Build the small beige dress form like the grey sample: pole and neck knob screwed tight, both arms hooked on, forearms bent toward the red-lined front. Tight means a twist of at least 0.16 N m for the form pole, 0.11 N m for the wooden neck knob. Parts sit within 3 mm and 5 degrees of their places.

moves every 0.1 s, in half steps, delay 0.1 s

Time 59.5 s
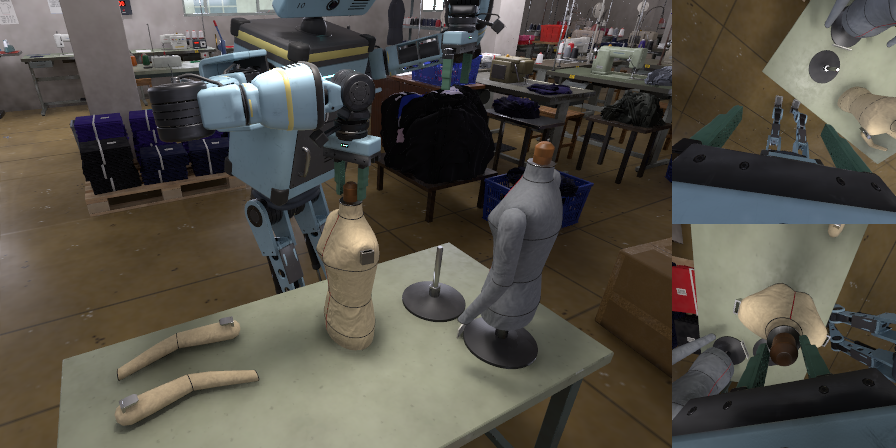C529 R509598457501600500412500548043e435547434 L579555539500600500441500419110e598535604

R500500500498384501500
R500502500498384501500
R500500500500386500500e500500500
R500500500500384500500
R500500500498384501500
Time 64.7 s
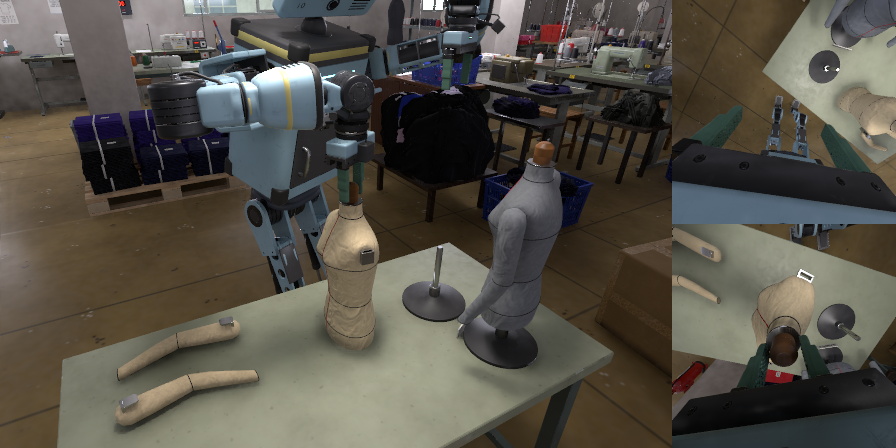C529 R509598457501600500547500589042e434546435 L579555539500600500441500419110e598535604

R500500500500392500500
R500500500497392499500e500500500
R500500500497390499500
R500500500500390500500
R500500500500392500500
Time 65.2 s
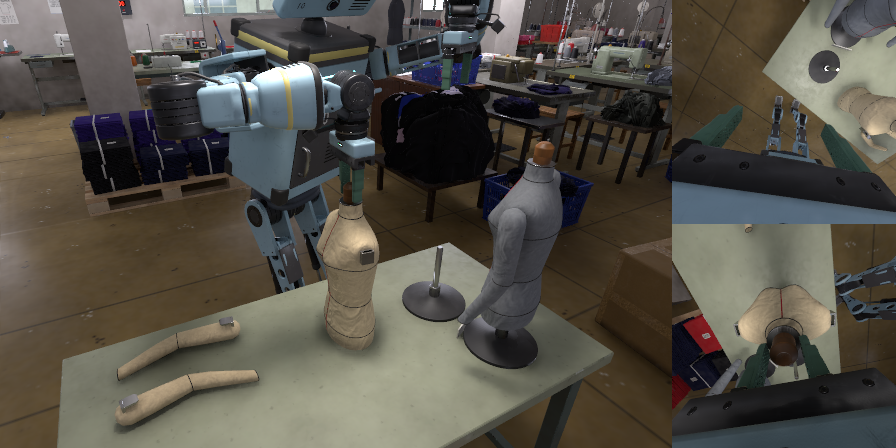C529 R509598457501600499446501584042e435547434 L579555539500600500441500419110e598535604

R500500500500392500500e500498500
R500500500498392501500
R500500500498392501500
R500502500500390500500
R500500500500390500500e500500500
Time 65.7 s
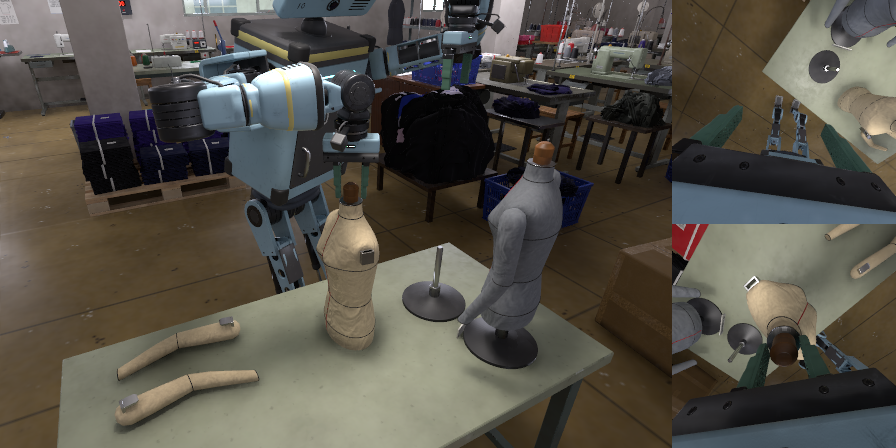C529 R509598457500600500400500496042e435548434 L579555539500600500441500419110e598535604

R500500500500392500500
R500500500500392500500
R500500500498390501500e502502499
R500500500497390499500
R500500500499398498460
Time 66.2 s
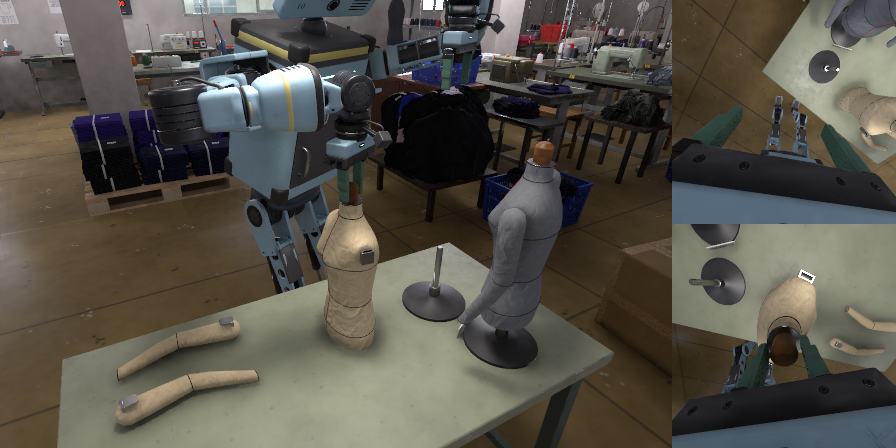C529 R509598457500600500453500411042e435548434 L579555539500600500441500419110e598535604

R499500498500438500460
R500500500500480500467
hold
R500500500500508500500
R500504500500548500500e501492502
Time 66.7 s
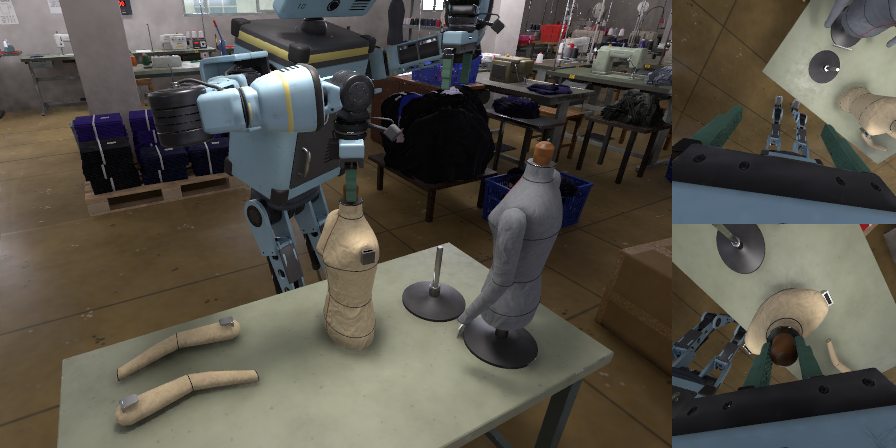C529 R509598457501600500501500400032e435549434 L579555539500600500441500419110e598535604

R500506500501592502500
R500506500501612502500
R500506500502616499500
R501506502502614499500e500496500
R501506502503614501500
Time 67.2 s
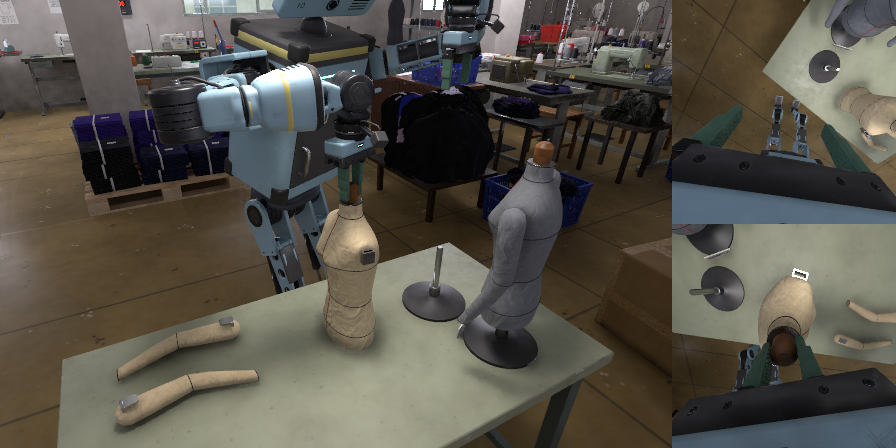C529 R509598457501600499428500430032e435549434 L579555539500600500441500419110e598535604

R500506500502616499500
R500506500502616499500
R503506501502616499500e498496501
R503506501502614499500
R501506502502614499500
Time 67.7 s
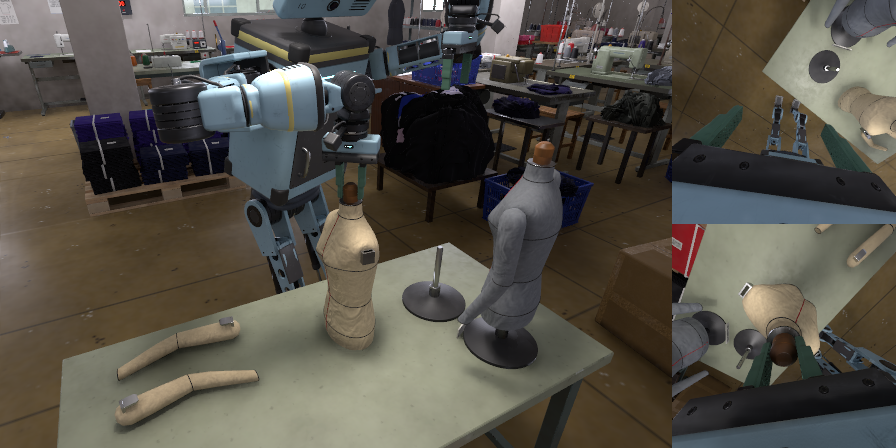C529 R509598457500600499405500532032e435547434 L579555539500600500441500419110e598535604

R500506500502614499500e496498500
R500506500502616499500
R500506500502616499500
R500506500502614499500
R501506502502614499500e500498500
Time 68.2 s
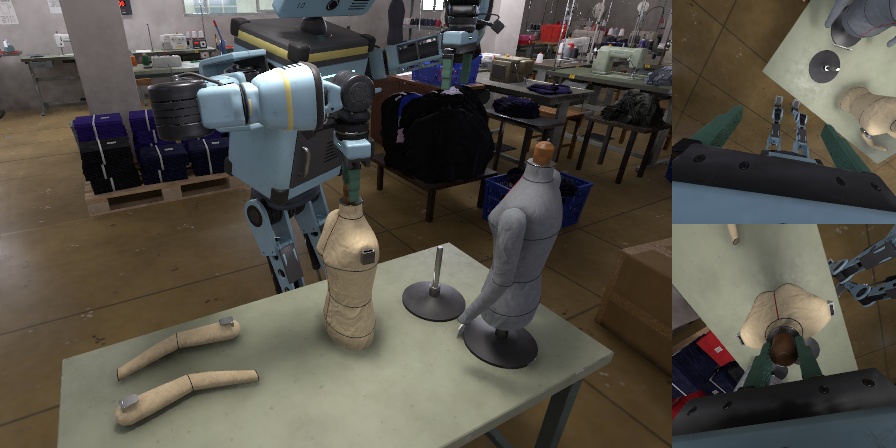C529 R509598457500600500485500599032e435547434 L579555539500600500441500419110e598535604

R501506502502614499500
R500506500503608501500
R499506498501568502500
R500506500501524502500
Re498492501
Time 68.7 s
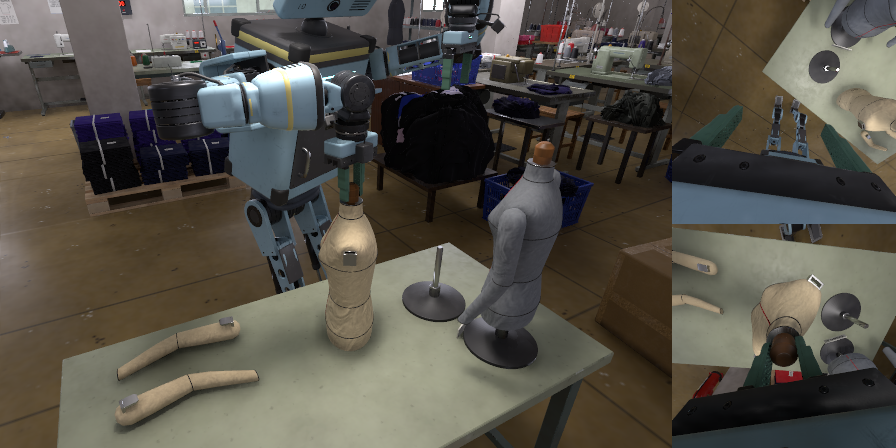C529 R509598457501600499570500571032e435547434 L579555539500600500441500419110e598535604

hold
hold
hold
hold
R500508500502506499500
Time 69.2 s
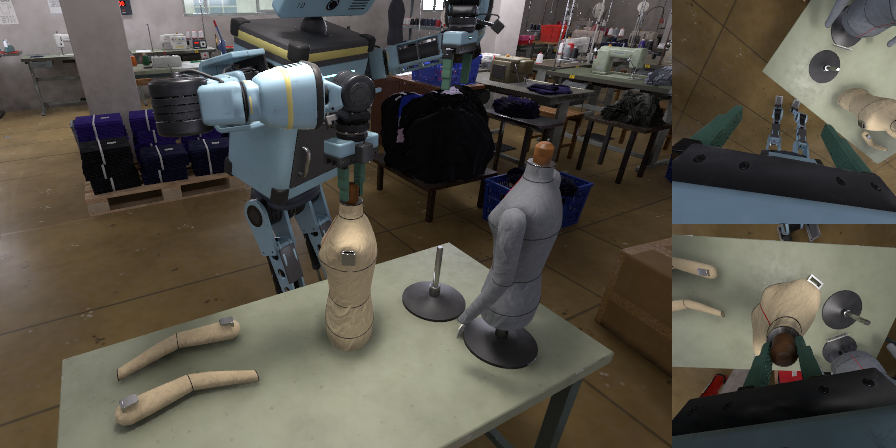C529 R509599457500600500572500569032e435545435 L579555539500600500441500419110e598535604

R500510500502512499500
R500510500500520500500
R497510499501524502500
R497508499503518501500
hold
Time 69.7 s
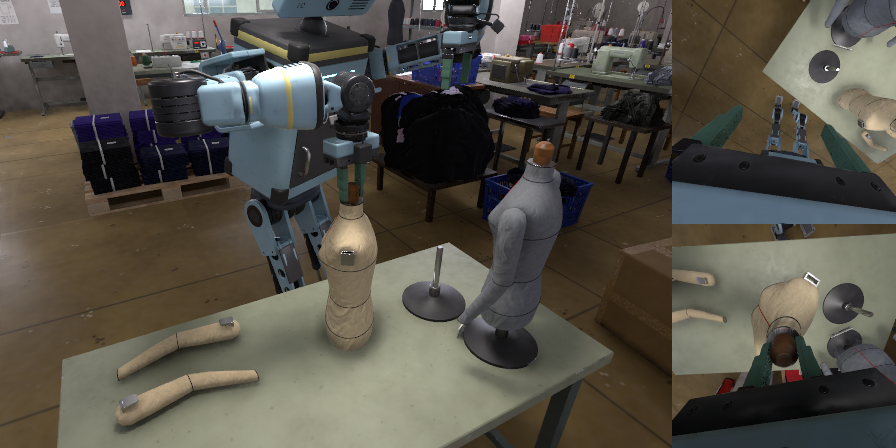C529 R509599457501600499580500561032e435546435 L579555539500600500441500419110e598535604

hold
R500496500
R500482500500502500500
R506452503500504500500
R516426507500508500500
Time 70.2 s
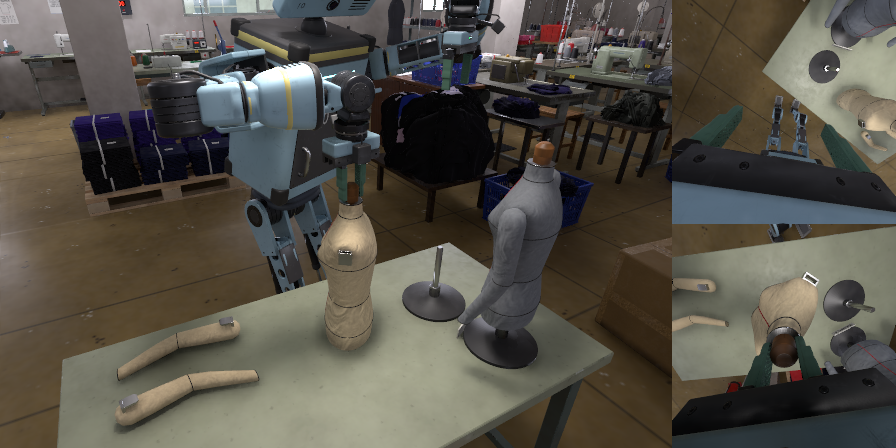C529 R509597457500600500582500557031e435544435 L579555538500600500441500419110e598535604

R531412515500514500500
R545408518500522500500
R557412523499530498500e564444512
R563418526499534498500
R564416528500536500500
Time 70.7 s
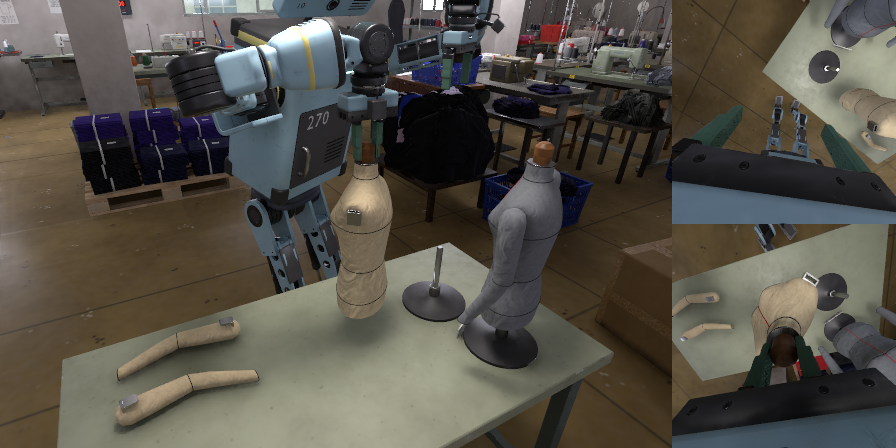C529 R519575461500600500591500542031e446535436 L579555538500600500441500419110e598535604

R565414530500536500500
R567418529500536500500
R567422529499536498500
R571430531499536498500e564444549
R576444533500536500500e563440559
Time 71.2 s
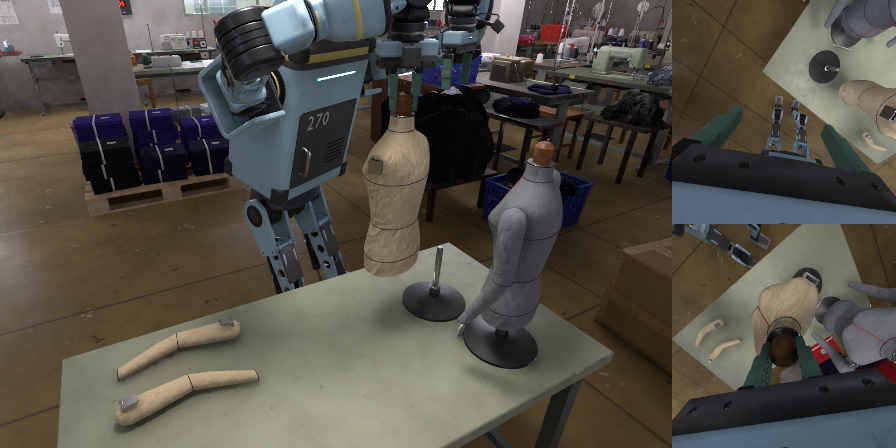C529 R537553469500600500600500507031e467520445 L579555539501600500441500419110e598535604

R584462535500536500500e572454563
R588480538499534498500
R582500536499530498500
R572516530499526498500
R550528520500518500500
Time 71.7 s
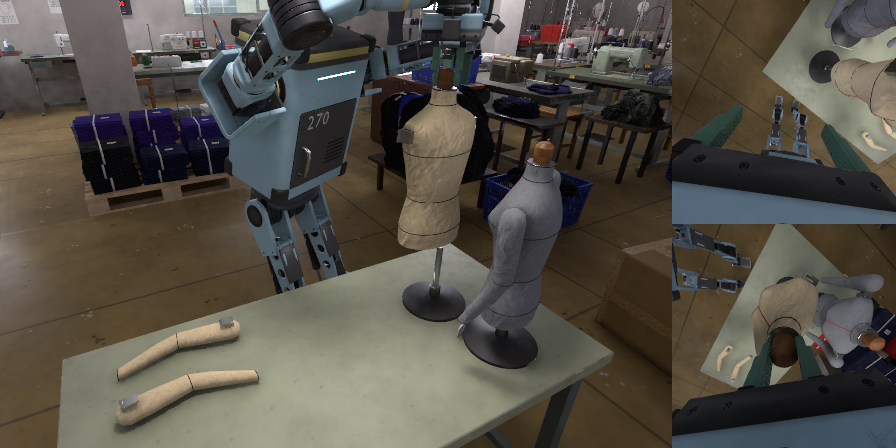C529 R560545479500600500597500474031e487511461 L579555539500600500441500419110e598535604

R527530512500510500500
R511522503500506500500
R503512501
hold
hold
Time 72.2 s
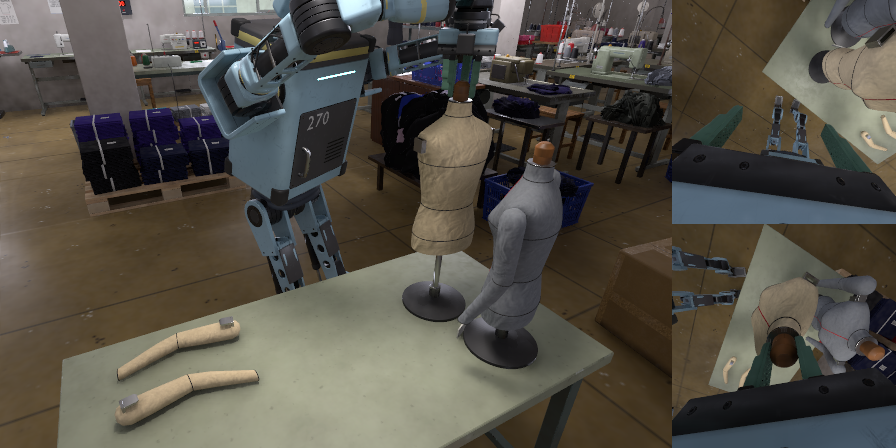C529 R568552482500600499594500465031e494513465 L579555538500600500441500419110e598535604

hold
R498498501
R499500503
R499502503
R499506503
R499508503
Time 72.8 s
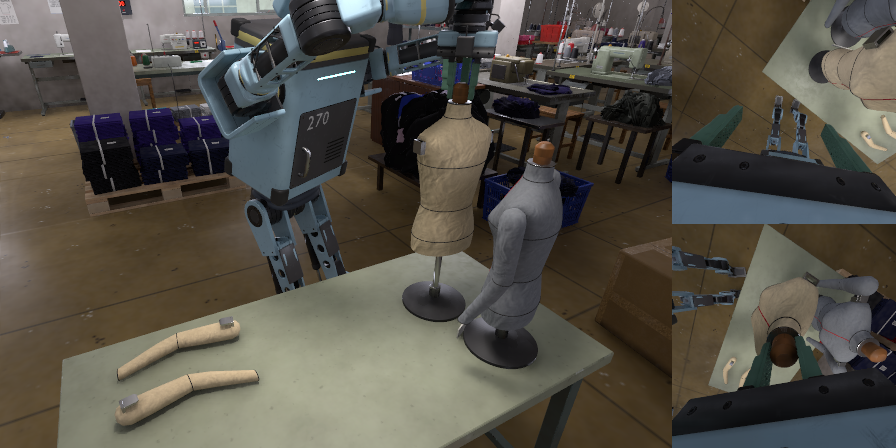C529 R568553482500600499594500465031e494514464 L579555539500600500441500419110e598535604

R499508503
R500506500
R500508500
R498508501
R498508501
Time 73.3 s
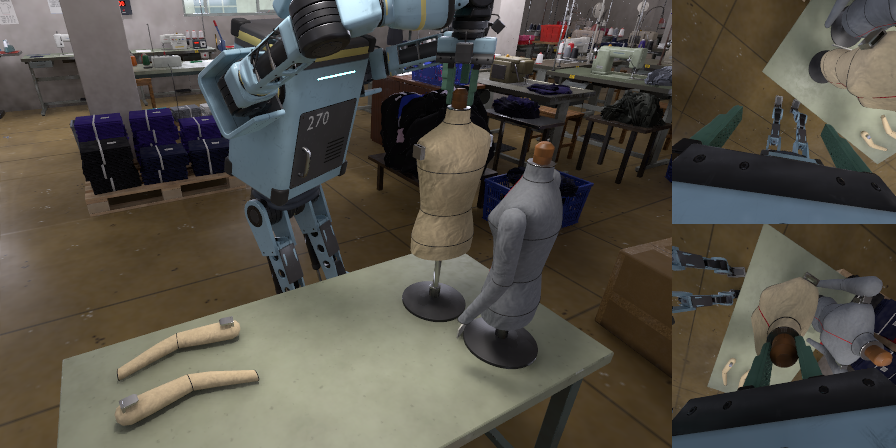C529 R568556482500600499594500465031e494515463 L579555539500600500441500419110e598535604

R500506500
R500504500
R500502500
hold
hold
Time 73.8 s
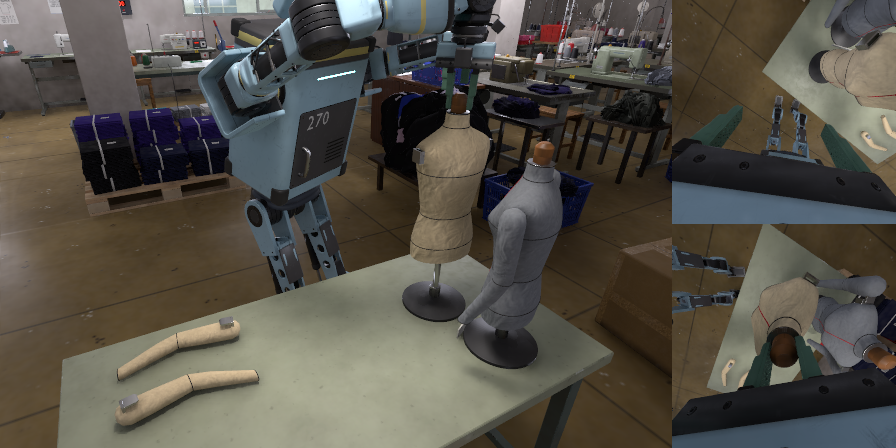C529 R568558482500600499594500465031e494516463 L579555539500600500441500419110e598535604

hold
R498506501
R498518501
R500530500
R502536499
R500540500
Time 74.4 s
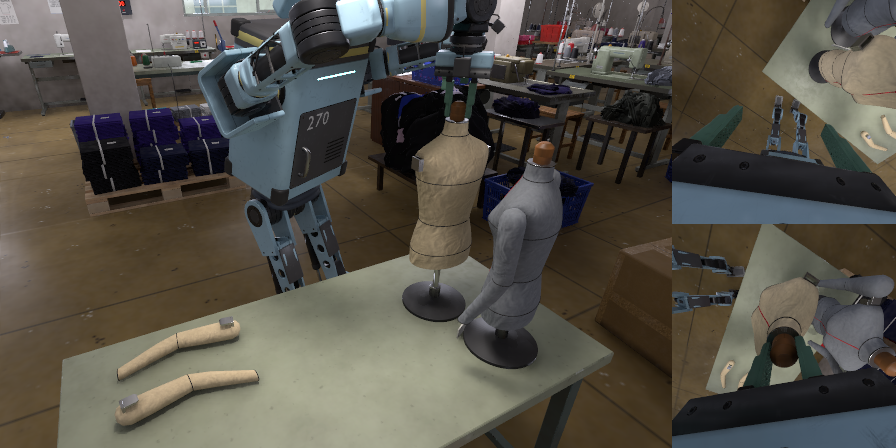C529 R568563482500600500594500465031e493517461 L579555539500600500441500419110e598535604

R498538501
R501530502
R501522502
R501512502
R500506500
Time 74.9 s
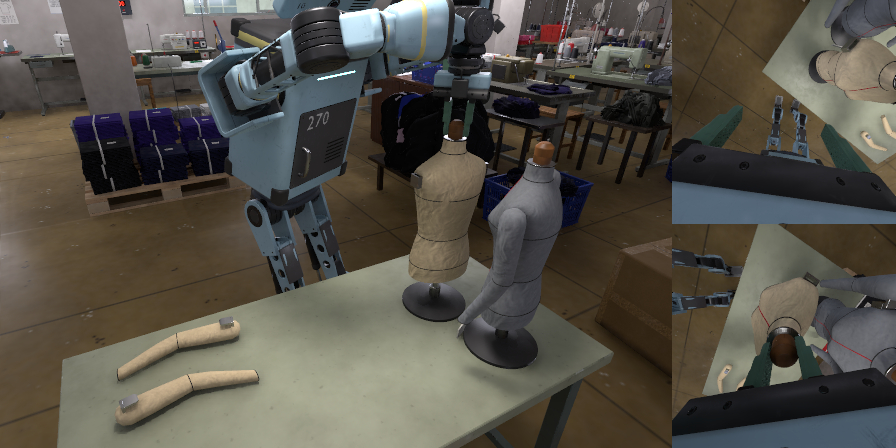C529 R568573483500600499594500465031e494522459 L579555539500600500441500419110e598535604

hold
hold
hold
R500498500
hold
hold
hold
R500496500
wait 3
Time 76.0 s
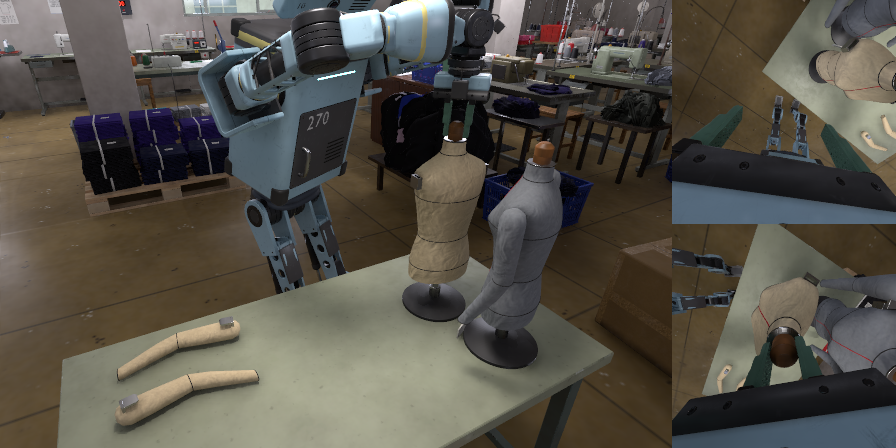C529 R568573483500600500594500465031e494522459 L579555539500600500441500419110e598535604

R500500500500500500515
hold
hold
hold
R500498500500500500528
R498488501
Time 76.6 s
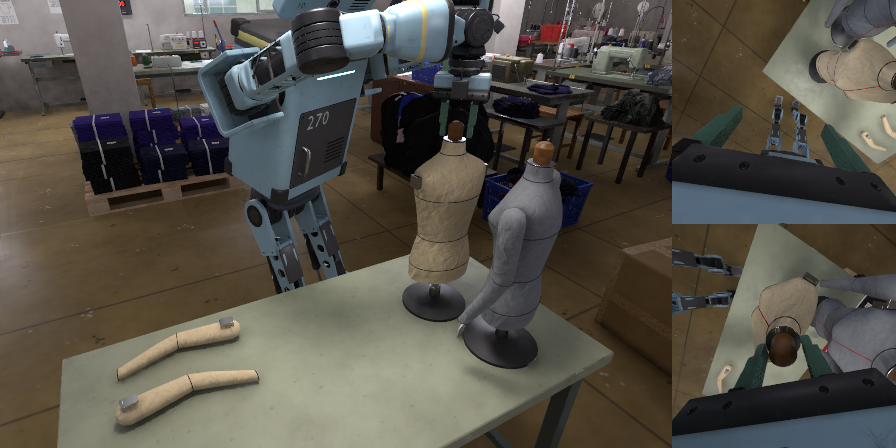C529 R568573483500600500594500465046e494522459 L579555539500600500441500419110e598535604

R498472501
R500452500
R501438502
R499442503
R498456501
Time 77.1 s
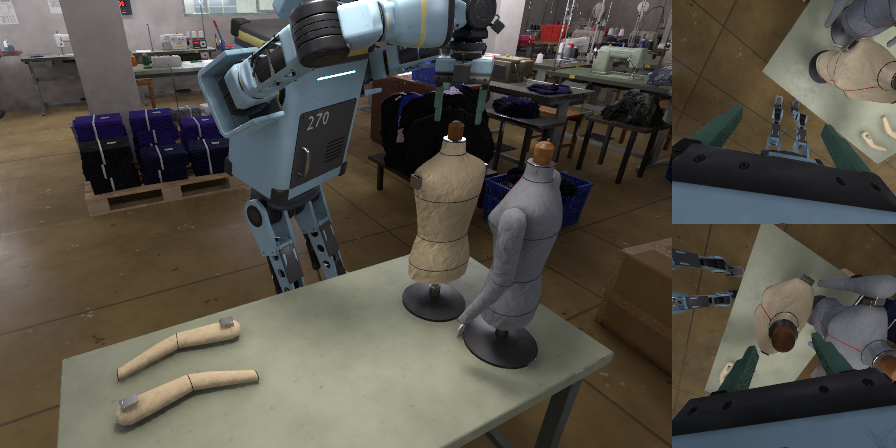C529 R568563483500600500594500465074e494518461 L579555539500600500441500419110e598535604

R499478498
hold
hold
hold
B500499499
B499496494
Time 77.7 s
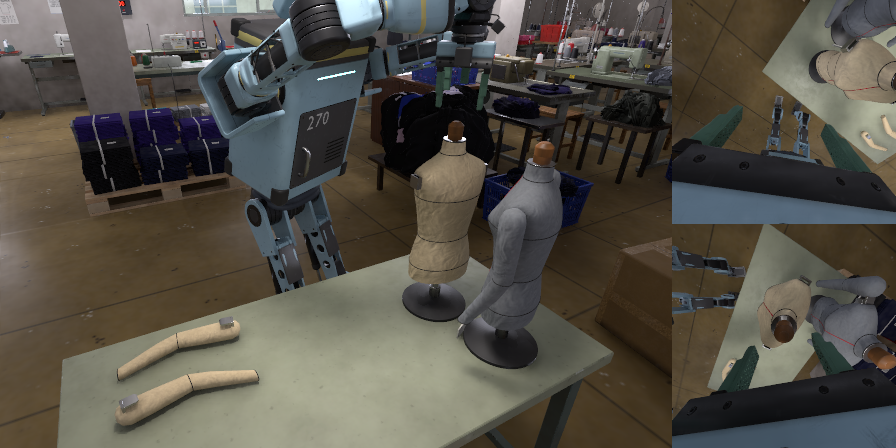C529 R568557483500600500594500465074e494516463 L579555539500600500441500419110e598535604

R500500500 B497490484
B495483474
B493477465
B491472458
B490469453
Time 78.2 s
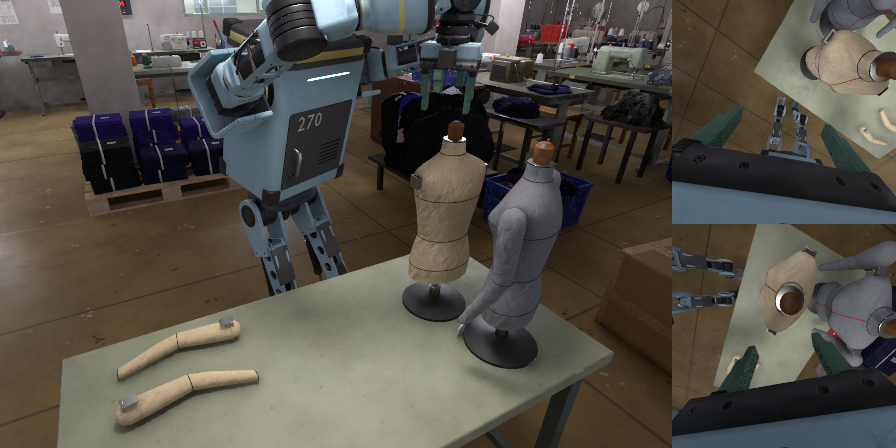C529 R555557472500600499591500458074e480516457 L571555527500600500435500424110e595535591

B490468451
B490468451
B490469453
B491472457
B493476463
